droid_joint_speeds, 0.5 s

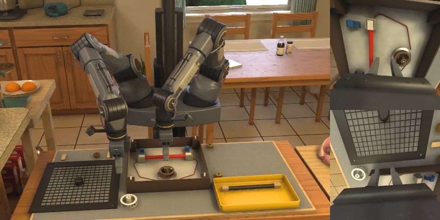R joints 9 54 22 72 -42 66 -67, 583 -182 837, -1 0 -100, -100 -6 1, 32. L joints -26 55 2 85 -25 52 -41, 488 -20 822, 0 0 -100, 100 6 0, 32. Torso joints 465. Base. Camera 1688 1 1592, -90 -2 -44, -1 100 -2

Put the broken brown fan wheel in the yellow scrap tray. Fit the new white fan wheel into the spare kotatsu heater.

[-0.31, 0.71, -0.02, -1.38, 0.03, 0.51, -0.37, 0.71, 0.09, 0.14, 0.03, -0.43, 0.03, 0.25, -0.19, 0.71, 0.000, 0.000, 0.000, 0.000]
